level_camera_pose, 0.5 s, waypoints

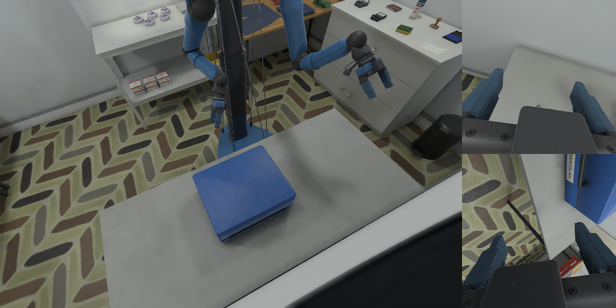R -153 846 765, -23 77 -60, 36 -50 -79, 94. L 572 628 702, 45 58 -69, -84 0 -55, 94. Base. Camera 1823, -6 83 55, 100 8 0
R462712441477577440536450421094 L643657426545558431416500445094 B500500500

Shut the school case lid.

R461711442477577440536449422094 L643656426545557431416500445094 B499500500
